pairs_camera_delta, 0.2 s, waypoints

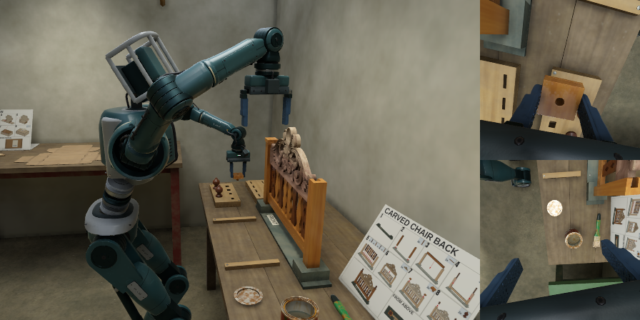R 69 -106 978, -2 96 27, 94 -7 34, 110. L -11 73 1778, -2 96 28, -98 3 -18, 49. Base. Camera 1419, 2 -96 -27

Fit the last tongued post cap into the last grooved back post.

R: position x=+0 y=+0 z=+0 | L: position x=+13 y=-19 z=-57 rotation rx=-0.2 ry=-0.1 rz=+0.1 grip=-10 | base forward=+0 left=+0 turn_left=+0.0
